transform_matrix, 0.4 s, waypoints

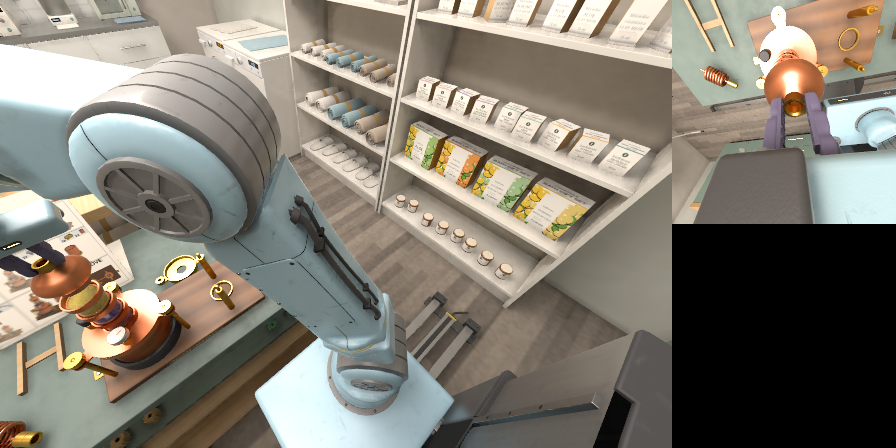R 435 344 327, 18 0 -98, 0 -100 0, 21. Base. Camera 0 134 643, 51 -43 -75, -65 -76 0
matrix: 0.984 0.000 0.178 0.435 -0.001 -1.000 0.001 0.344 0.178 -0.001 -0.984 0.327; gripper: 0.021
base: 0.000 0.000 0.000

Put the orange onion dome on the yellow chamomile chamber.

matrix: 0.984 0.001 0.176 0.426 0.000 -1.000 0.001 0.355 0.176 -0.001 -0.984 0.318; gripper: 0.000
